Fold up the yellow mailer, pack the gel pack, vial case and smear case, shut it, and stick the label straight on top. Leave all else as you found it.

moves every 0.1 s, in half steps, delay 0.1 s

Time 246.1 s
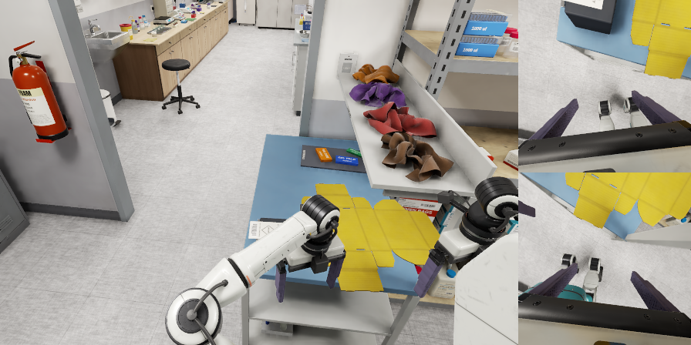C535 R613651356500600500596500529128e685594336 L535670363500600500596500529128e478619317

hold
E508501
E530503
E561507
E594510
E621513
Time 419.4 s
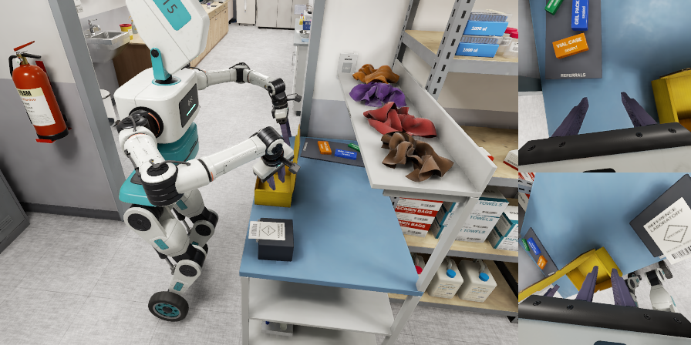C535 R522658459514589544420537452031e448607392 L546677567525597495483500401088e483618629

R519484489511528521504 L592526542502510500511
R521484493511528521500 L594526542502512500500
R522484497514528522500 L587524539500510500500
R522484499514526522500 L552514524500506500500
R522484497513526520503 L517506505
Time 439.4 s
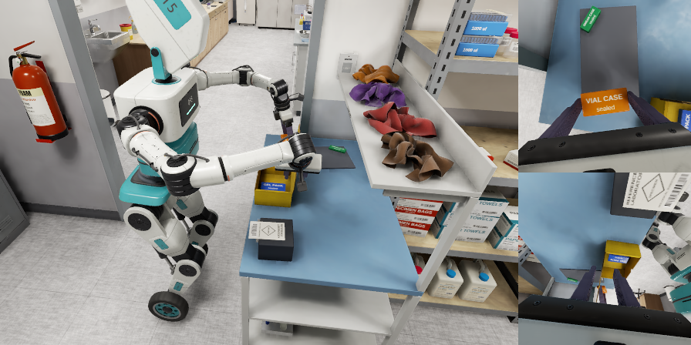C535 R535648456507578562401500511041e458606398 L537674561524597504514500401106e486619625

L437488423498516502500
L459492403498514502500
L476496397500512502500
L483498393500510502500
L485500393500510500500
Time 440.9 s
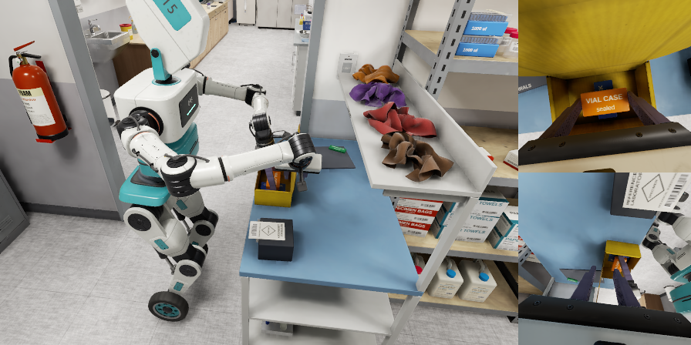C535 R535648456507578562401500511041e458606398 L522687498523597498489501401106e501625574

L500524500
hold
hold
hold
hold
L494454501
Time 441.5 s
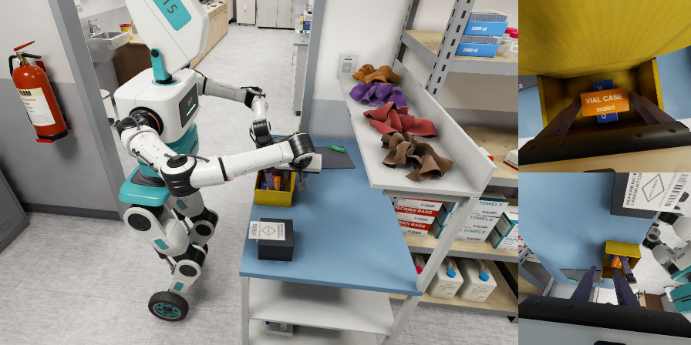C535 R535648456507578562401500511041e458606398 L522691498523597498489500401117e500627575

L489410506500500498492
L496410529499502496500
L507436556499502494480
L521466582498502490500
L527490597498504488488e487502599
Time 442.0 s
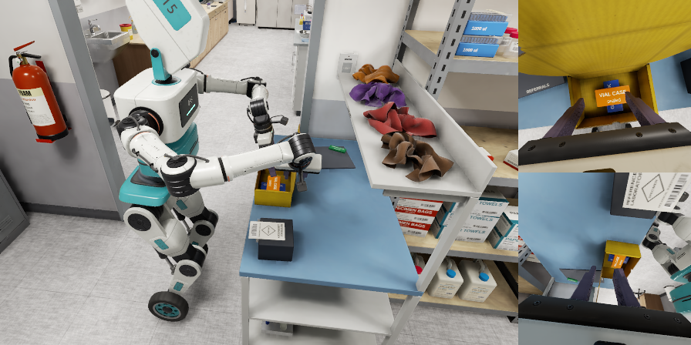C535 R535648456507578562401500511041e458606398 L523672510529596496488499401097e501618587

Re498492500 L530500603498506488500e476510607
L530502605498504488488
L532500604498504486500
L536500602500504486491
L545502596500504486500
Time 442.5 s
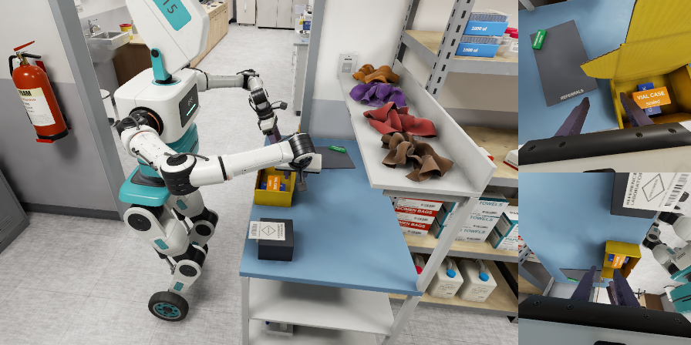C535 R535648456507578562401500511041e458605398 L532672538541591492483499401064e491620617

L558504588498504488496
L575504577498504488500
L587504563498504488500
L597506550498502488500
L602506541498502488500
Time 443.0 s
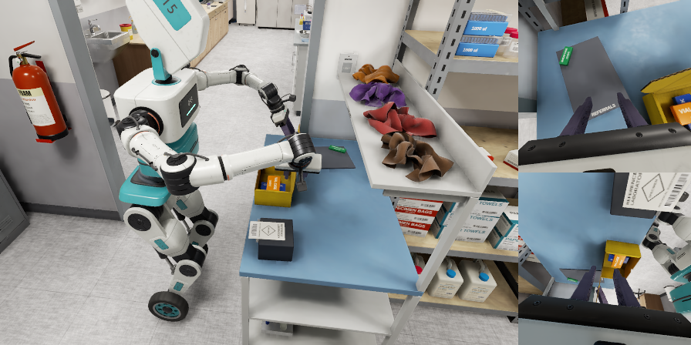C535 R535648456507578562401500511041e458605398 L551673557549586488479499402060e482620630

L603506537498504488500
L603506535498504488500
L605506534498502490500
L605506534498502490500
L604506532498502488500
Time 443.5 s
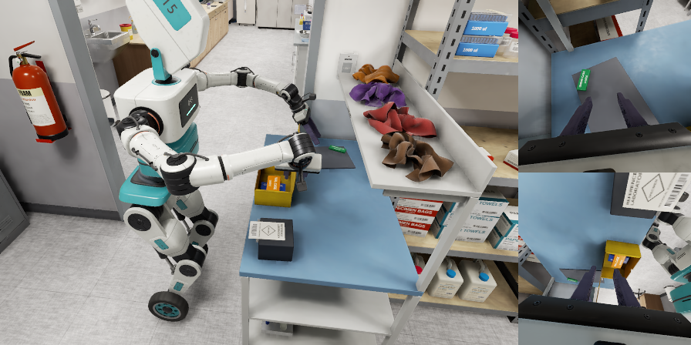C535 R535648456507579562401500511041e458605398 L579675567557581485476499403060e484622627

L604508532498502488500
L602508531498504488500
L596506530498504488500
L559502517
L521500503
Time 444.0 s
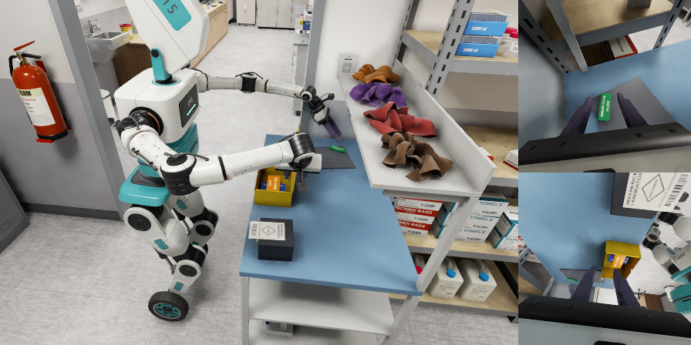C535 R535648456507579562401500511041e458605398 L607678577564575482473500404060e492625613

hold
hold
hold
L500500498
L500510498
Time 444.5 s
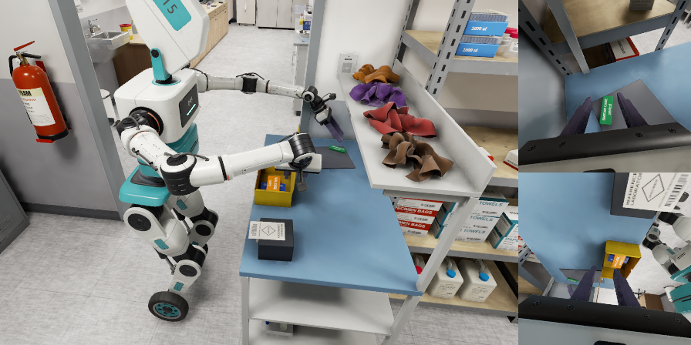C535 R535648456507578562401500511041e458605398 L607677577564575482473500404060e493625613

L502528498
L502542500
L500546500
L500546498
L502546498
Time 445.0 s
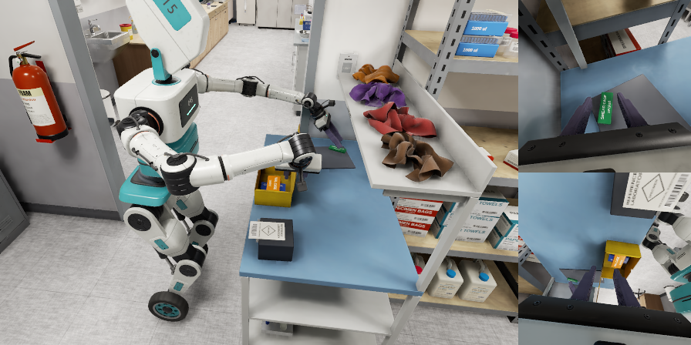C535 R535648456507578562401500511041e458605398 L607688576564575482473500404060e493629611

L502534500
L500514500
hold
L500500500
L500500502500500500497
L500500500
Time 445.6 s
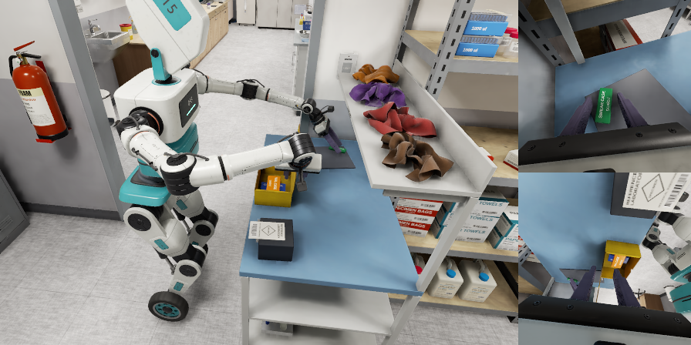C535 R535648456507578562401500511041e458605398 L607692576564575482473500404060e493631610

hold
hold
L500500500500500500497
hold
L500500500500500500497
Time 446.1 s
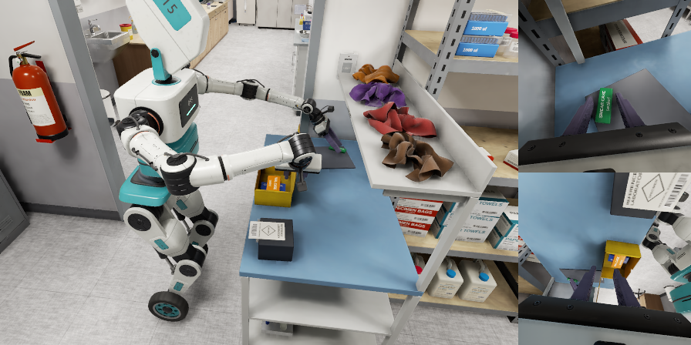C535 R535648456507578562401500511041e458605398 L607692576564575482473500404054e493631610

hold
L500500500500500500497
hold
L500500500500500500497
hold
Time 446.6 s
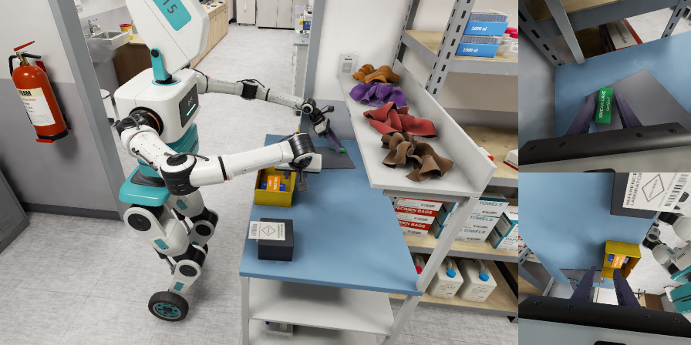C535 R535648456507578562401500511041e458605398 L607692576564575482473500404048e493631610

L500500500500500500497
hold
L500500500500500500497
hold
L500500500500500500497
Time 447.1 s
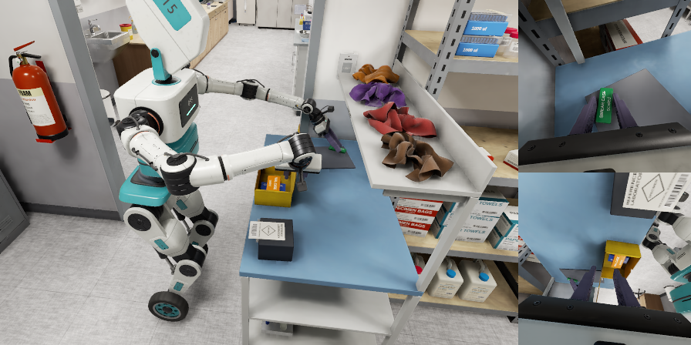C535 R535648456507578562401500511041e458605398 L607692576564575482473500404039e493631610

hold
L500500500500500500497
hold
L500500500500500500497
hold
L500492500
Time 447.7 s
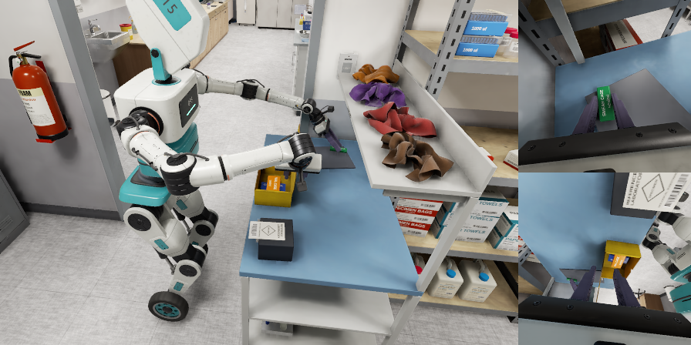C535 R535648456507578562401500511041e458605398 L607692576564575482473500404032e493631610

L500480500
L500458500
L500436500
L500440502
L500472500
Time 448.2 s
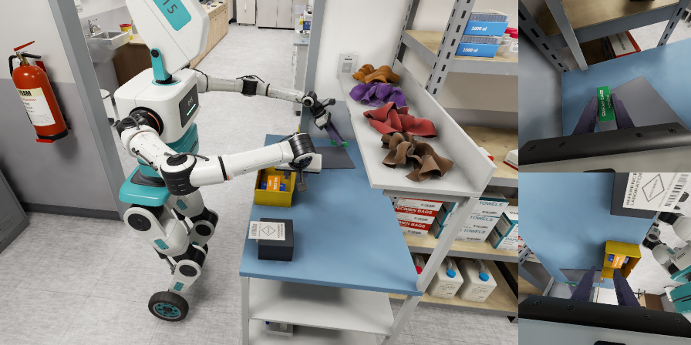C535 R535648456507578562401500511041e458605398 L607681576564574482473500404032e493627612

L500496498
hold
L500500500
L479498493
L440494477500498500500
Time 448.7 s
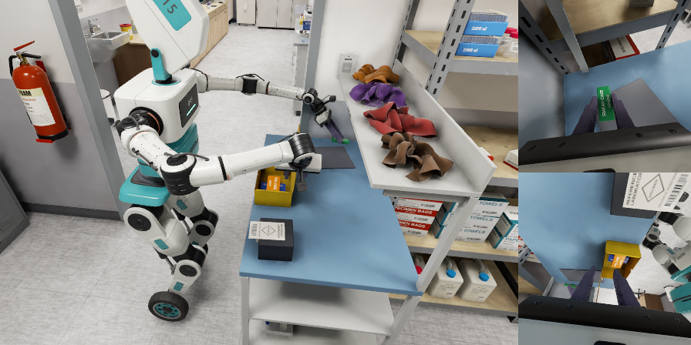C535 R535648456507578562401500511041e458605398 L607679576564575482473500404032e493626612

L410492468500496500500
L401490463
L399492461498498500500e462490553
L399492461
L399490461500498502500
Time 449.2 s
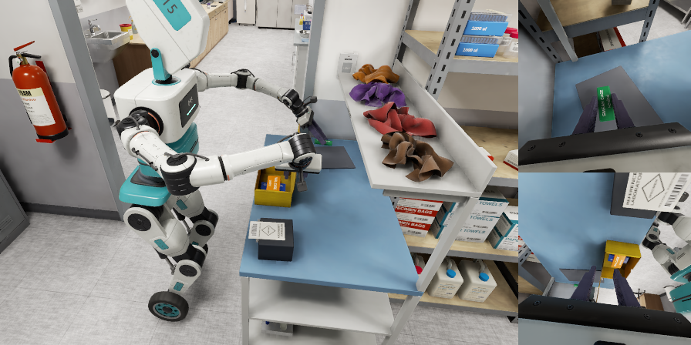C535 R535648456506578562401499511041e458605398 L579677566565574484476500403032e481624629

L399492463500496502500
L401492463
L401492461500498502500
L399492461500496502500
L398492459
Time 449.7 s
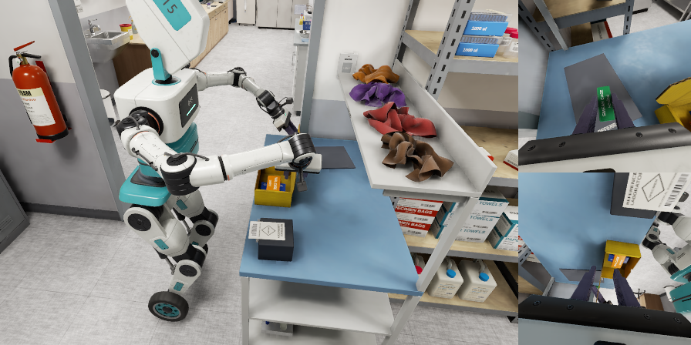C535 R535648456507578562401499511041e458605398 L551675555565574486479500402032e477624634

L404490454500498500500
L410492443500496500500
L422494429500496502500
L440494416500496502500
L457494406500496502500
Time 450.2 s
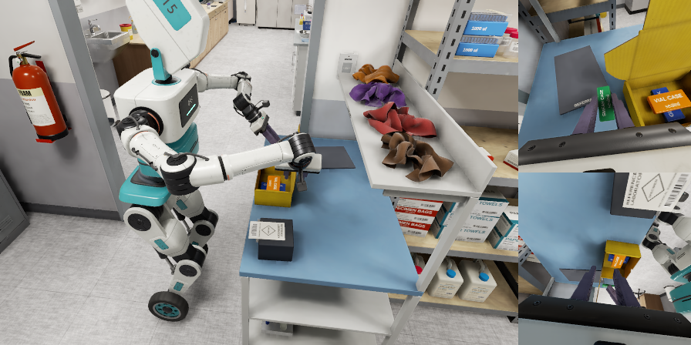C535 R535648456507579562401500511041e458605398 L530672541566574488482500402032e483627627

L472494397500494502500e566498378
L481494394e559464371
L485496393498496500500e545446376
L486500395498496500500e531440376
L486506399500496500500e518454384
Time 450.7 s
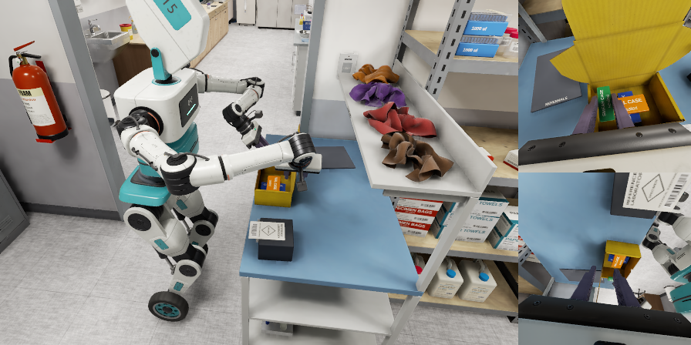C535 R535648456507579562401500511041e458605398 L523671510566574492488500401032e501619587

L492524420e504488408
L501554457
L506566487498500500500
L504556499
L500538498498502500511
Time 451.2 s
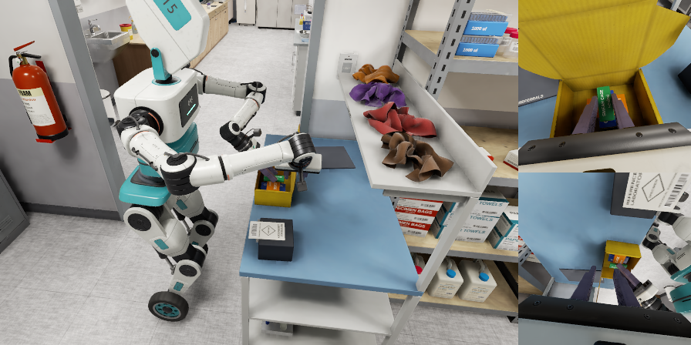C535 R535648456507579562401500511041e458605398 L523684498567574493490500401032e501622574

L500518500
hold
L500502502500500502500
hold
L500500500
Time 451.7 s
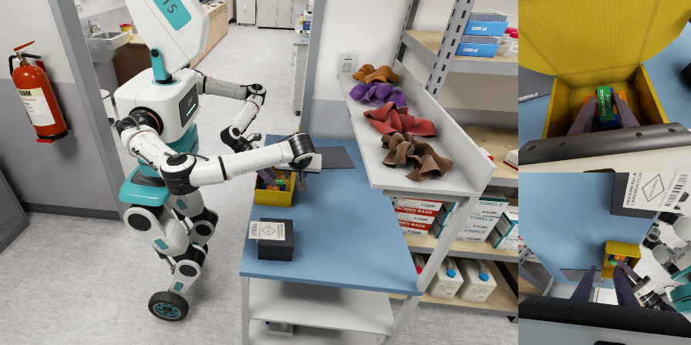C535 R535648456507578562401500511041e458605398 L523686498566575493489500401043e501623574

hold
hold
L492456501
L487418508500500500505
L498428539499496504500
L511460573498492510512
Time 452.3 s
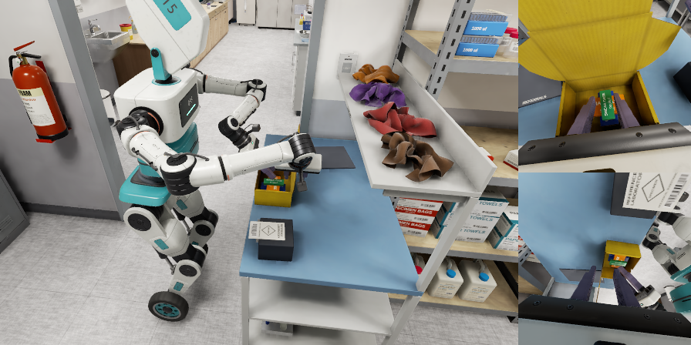C535 R535648456507578562401500511041e458605398 L521675500566575492489499401043e502619575

L521484594496492513500
L522498600496492513506e483500610
L522504600496490513500e473508613
L524506600496490513507e464504609
L526506599496490513500
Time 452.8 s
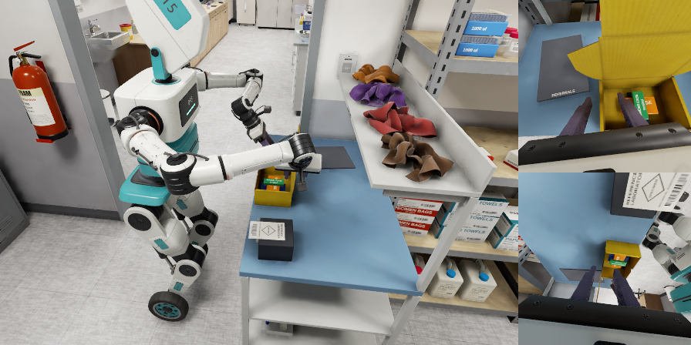C535 R535647456507578562401500511041e458604398 L528672529556583494498494400068e496616608

L527512597498490514509
L537522591500490514500
L546536586502488516511
L554548575504486516500
L559554566504486516511
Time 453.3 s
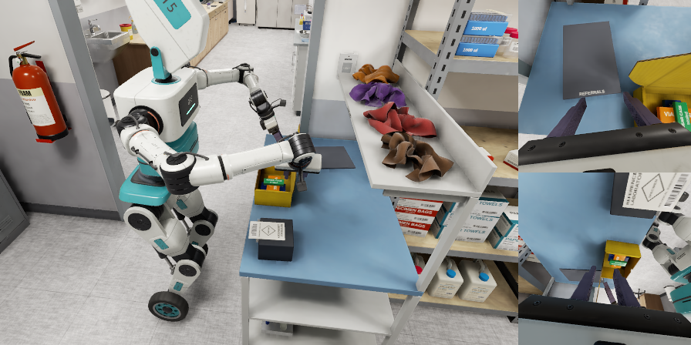C535 R535648456507578562401500511041e458604398 L539680553544590499510495401088e486617625

L558556562506486515500
L553556556506486513500
L534550533505492507500
L512542512
L502524502
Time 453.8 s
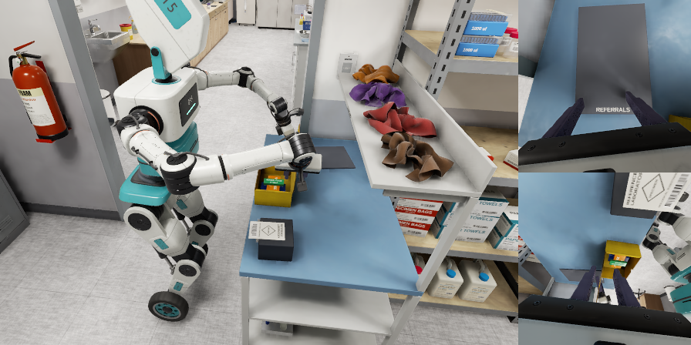C535 R535648456507579562401500511041e458604398 L550693565534594507519500402099e487620624

L502512502
L509512505500502500500
L519512507500506500500
L532512511500510500500
L543512514500514500500
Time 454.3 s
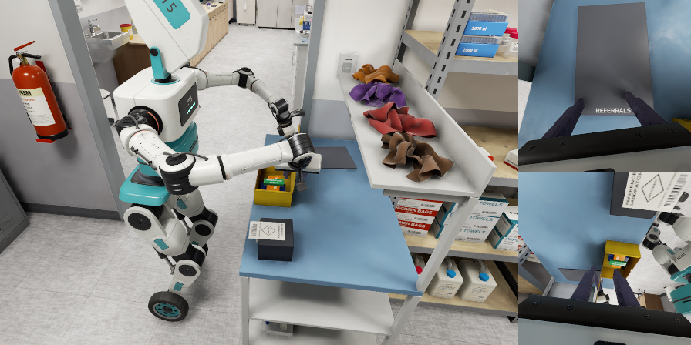C535 R534648456507578562401500511041e458604398 L553694566535593505515500401099e487621623

L549512515500518500500
L549512515500518500500
L549512515500516500500
L547512513500516498500
L538512510500514498500
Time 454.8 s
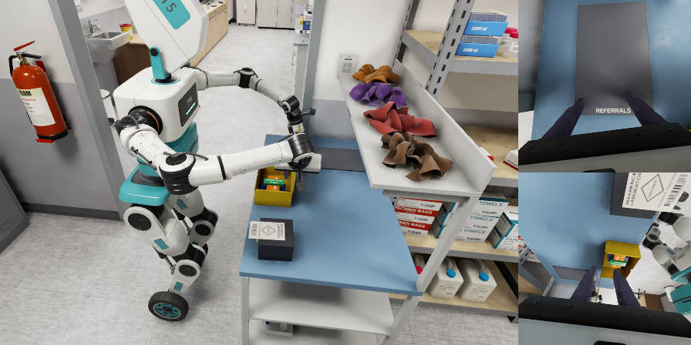C535 R534648456507578562401500511041e458604398 L565694569535594500501500400099e488621621

L528512508500510500500
L517512505
hold
hold
L497476496495492505497
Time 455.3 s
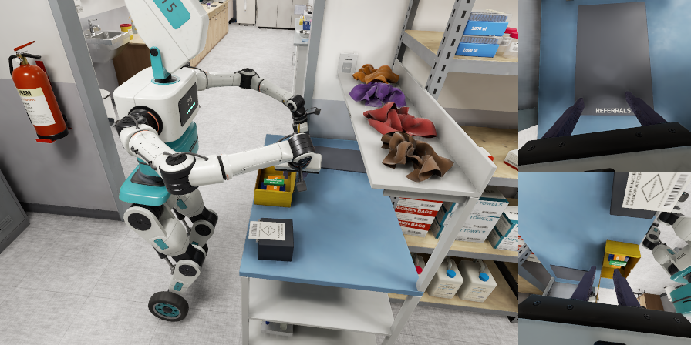C535 R534648456507578562401500511041e458604398 L570694570535594498495500400099e489621619

L494442489488482512491
L490436477480472517500
L484456472475464524485
L483470470474462528500
L485474470474462528493
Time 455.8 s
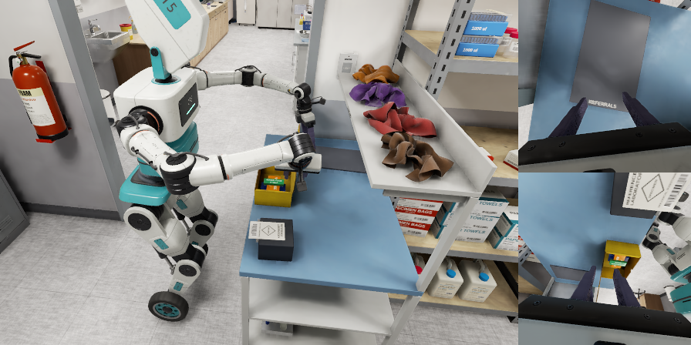C535 R535648456507578562401500511041e458604398 L567682565521597490520485403084e491617617

L485474470474462528500
R501504504500500500496 L485472472474460526494
R503516522504500499500 L485472470474460526500
R505528542506500499494 L485472472474462528494
R506534552508500499500 L487472470474462528500
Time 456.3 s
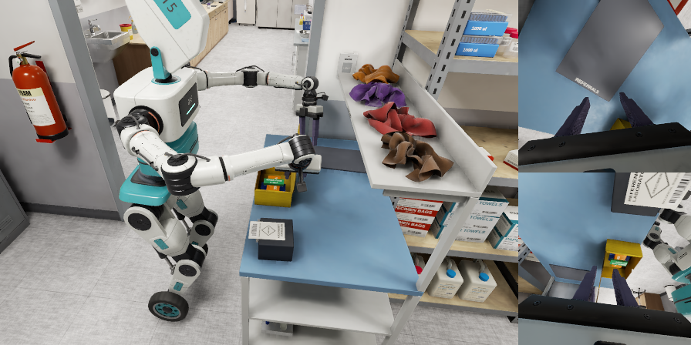C535 R535650459507577563401500511035e458605398 L563674557503595469560474424065e494616612

R506532554508500499497 L487472470474462526493
R506532552508500499500 L487470470474462526500
R506532552508500499500 L489470471474460528494
R506534552510500498500 L489470469474460528500
R505532548508500499468 L491468469474462526493
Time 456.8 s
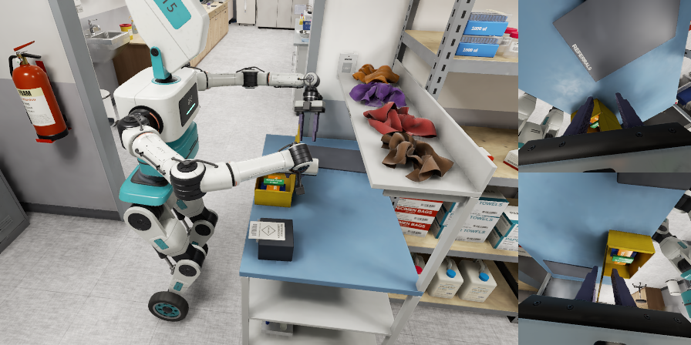C535 R537660475507572569401500511032e462613402 L559665548494582444591481463052e493619613

R503518530504500499500 L491468471472462527500
L491470469474464526500
R499502504 L492484459485476523500
L490496449496492515500
L479502455500500510500
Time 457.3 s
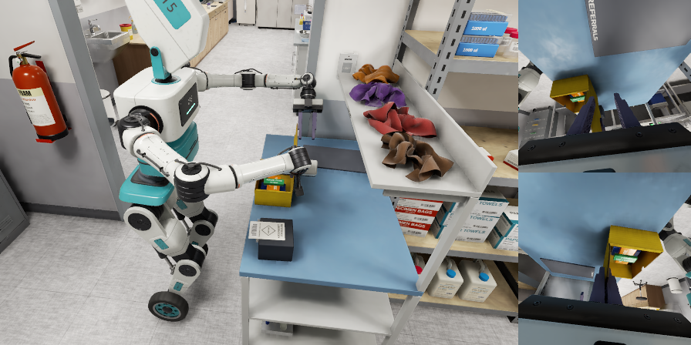C535 R538662478508571570401500511002e463614403 L557659537494571429599498489045e492622614

L467502469497500507500e496502511
L454500481490500504500
L447498482486500502500
L447494470480502503500
L454492454474502502500
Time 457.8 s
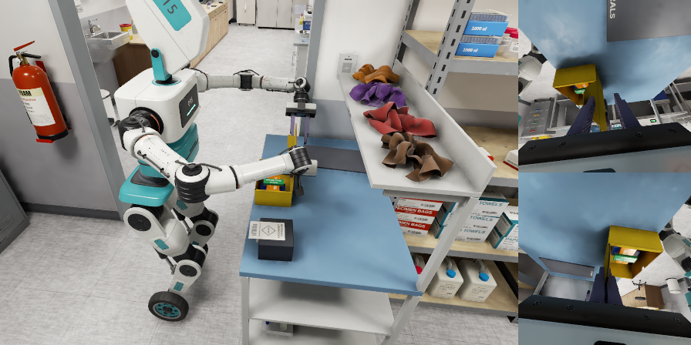C535 R537662479507570571400500510002e463615403 L545659530492564423599500489045e487625622

L471490444468502503500
L485488440464500504492
L492488438462500506500
L497492440466500505477
L501494457476500502500
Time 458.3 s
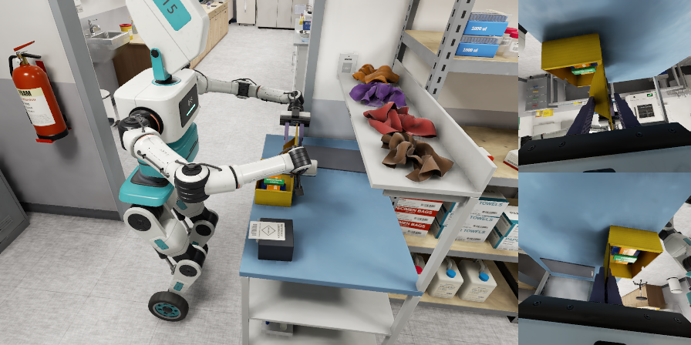C535 R538662479508571570401500511002e463615403 L540656515489536407599501489042e485637619

L505496477488498500460
L505498491496498501477
hold
L503498495
L503498495498498500500
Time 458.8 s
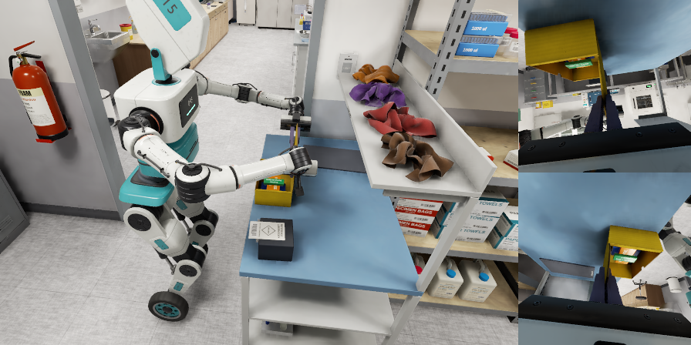C535 R538662479507571571401499511002e463615403 L540656512489532406599500488007e486639617

hold
hold
R498502502500500500522
hold
hold
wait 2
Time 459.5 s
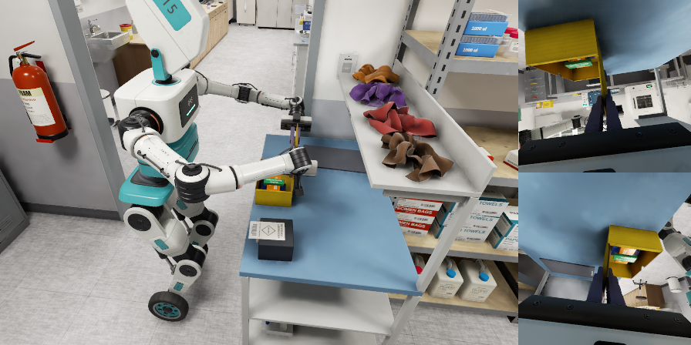C535 R537662479507570571401499511019e463615403 L541656512489531406599500488007e486639617

hold
hold
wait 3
R499496494
R497470466
R492442438
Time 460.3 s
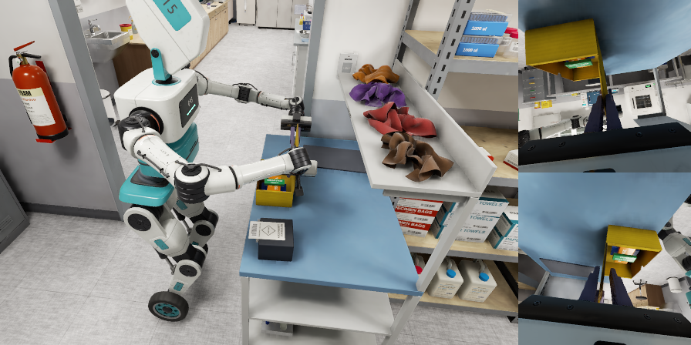C535 R537662477507571570401499511024e463615403 L541656511489531406599500489007e486639617

R491428427
R495436428500500500476e484470486
R516476433e502484502
R536522446
R528560487
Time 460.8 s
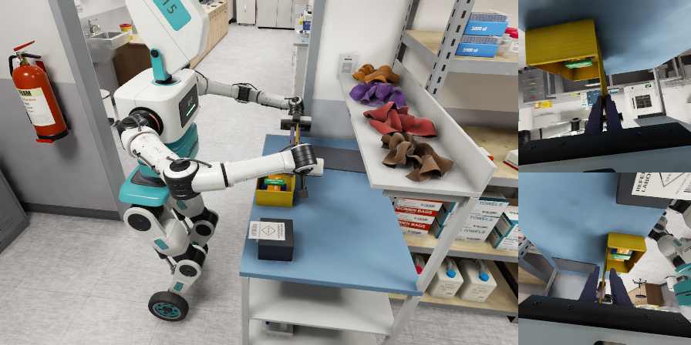C535 R538649458508570571401500511024e459609399 L541656512490532406599500489007e486639617

R506578527
R476552538
R455516533
R451500536
R457500547
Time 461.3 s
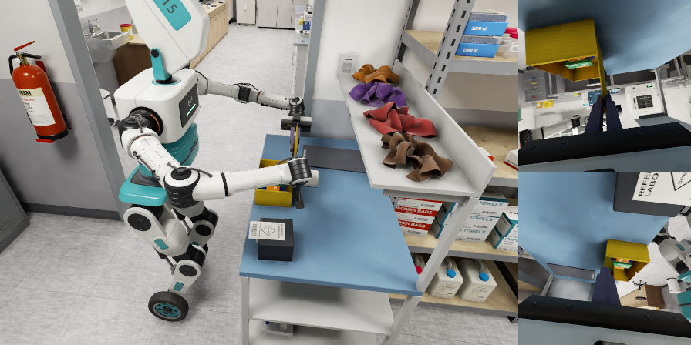C535 R534661465508571570401500512000e456614397 L540656512488531406599500487007e486639617

R469500549
R478500542 L499498496498496498500
R478506528 L492500501498496486500
R476510514 L482500503495496470500
R477512506 L474502504494500462500
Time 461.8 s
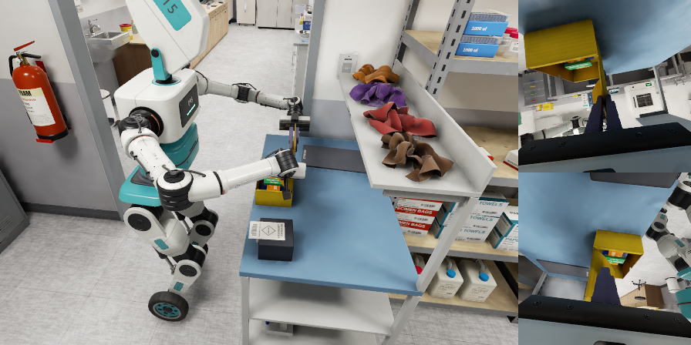C535 R527662473508571570401500511000e454614395 L539656512491532405599493489007e485639618

R478514503e482498489 L472504502494502462500
R480516503 L472508502494502464500
R480516503 L472510502494500464500
R480518503 L474514502494500462500
R482520503 L476514502494502462500
